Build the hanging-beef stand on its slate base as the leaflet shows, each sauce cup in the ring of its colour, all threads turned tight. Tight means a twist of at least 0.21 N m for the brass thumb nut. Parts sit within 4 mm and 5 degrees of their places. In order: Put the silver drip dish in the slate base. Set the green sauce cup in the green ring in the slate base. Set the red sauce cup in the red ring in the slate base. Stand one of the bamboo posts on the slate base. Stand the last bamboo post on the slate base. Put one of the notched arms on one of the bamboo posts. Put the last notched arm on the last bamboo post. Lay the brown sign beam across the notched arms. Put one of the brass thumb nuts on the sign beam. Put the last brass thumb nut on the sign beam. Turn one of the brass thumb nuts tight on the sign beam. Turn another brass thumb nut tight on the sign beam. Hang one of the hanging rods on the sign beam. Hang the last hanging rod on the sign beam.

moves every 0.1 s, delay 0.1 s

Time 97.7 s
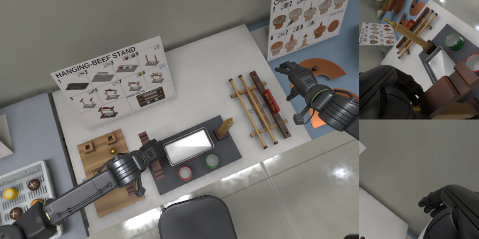C573 R580668331488594532468466588081t509488602i518586605m503584605r490584602l477583589e647632244 L477703280478597512417488445022t509477607i519443605m503441605r490433602l477431592e408649219

Lt496521497i499490499m501490499
Lt498521497i500489499m500490499
Lt499509497i499495500m500497500
Lt500498499i499499501m500501501
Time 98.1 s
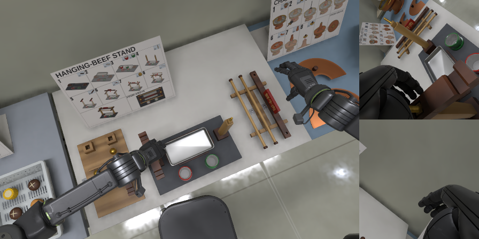C573 R579668331488594532468466588081t509488602i518586605m503584605r490584602l477583589e647632244 L477704280478597511417488445055t505497604i519429604m504428604r490433602l477431592e408649219

Lt500493500i499503501
Lt500493501m500503501
Lt500495500
hold
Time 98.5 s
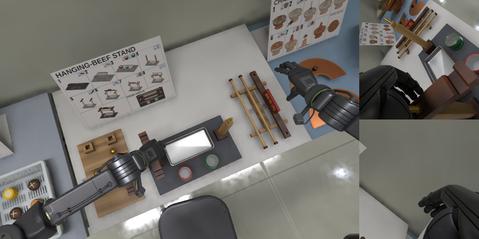C573 R580668331488594532468466588081t509488602i518586605m503584605r490584602l477583589e647632244 L477704280478597511417488445048t505491604i518431605m504431605r490433602l477431592e408649219

hold
Lt500499500
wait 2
L501493498
L501485498
L502474497
L502466496
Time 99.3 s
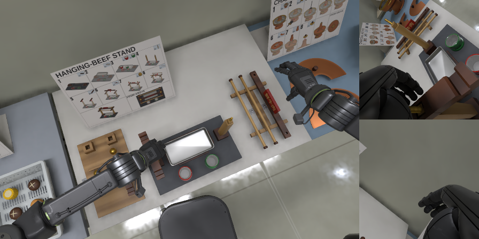C573 R579668331488594532468466588081t509488602i518586605m503584605r490584602l477583589e647632244 L477702280478597512417488445045t505489604i518431605m504431605r490433602l477431592e407648219

L495462492500501499500
L484463487
L468478480500503498500
L455496475500504498500
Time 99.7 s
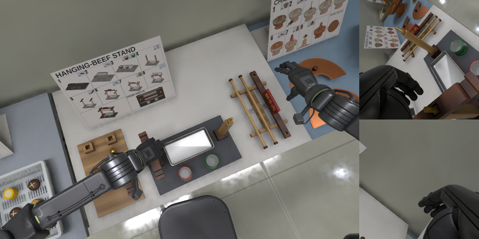C573 R580668331488594532468466588081t509488602i518586605m503584605r490584602l477583589e647632244 L475690277479597512417489446045t505489604i518431605m504431605r490433602l477431592e404642214

L450517473500505498500
L451532475501505498500
L459544479501505498500
L467553483501505499500
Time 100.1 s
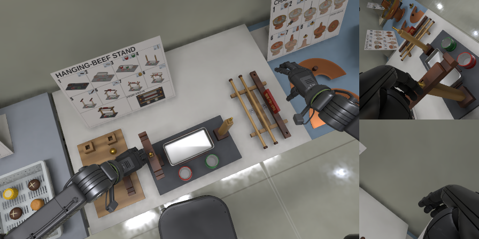C573 R579668330488594532468466588081t509488602i518586605m503584605r490584602l477583589e647632244 L460695269482597514413491451045t505489604i518431605m504431605r490433602l477431592e399641196

L475558487501505499500e499507484
L480560489501505499500e501510494
L484556491501505499500e502511500
L487551492501504499500
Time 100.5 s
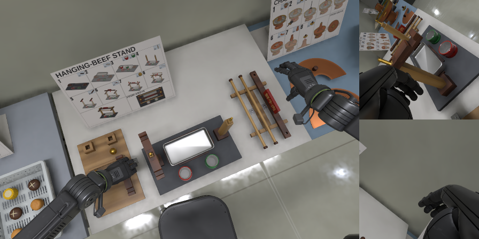C573 R579668331488594532468466588081t509488602i518586605m503584605r490584602l477583589e647632244 L453711266485598515411493455045t505489604i518431605m504431605r490433602l477431592e399643192

L490544493501503499500
L491539494501503499500
L493531495
L494524496500502500500
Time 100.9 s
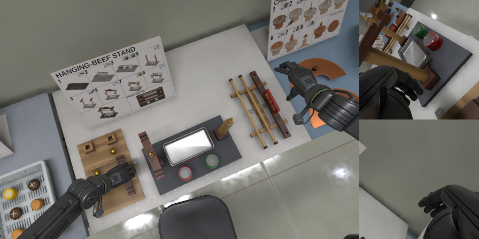C573 R579668330488594532468466588081t509488602i518586605m503584605r490584602l477583589e647632244 L449727264487598517409495459045t505489604i518431605m504431605r490433602l477431592e400647193

L496515497
hold
hold
hold
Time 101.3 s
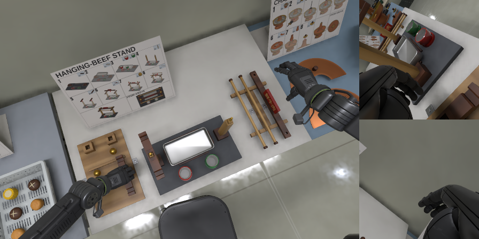C573 R579668331488594532468466588081t509488602i518586605m503584605r490584602l477583589e647632244 L447733263487598517408495461045t505489604i518431605m504431605r490433602l477431592e401649194

hold
L499509502t508498501i500501500m500501500
L497518505t508492500i500504500m500502499
L496529508t507498501i500501500m500501500
L495535508t502501500i500501500m500501500
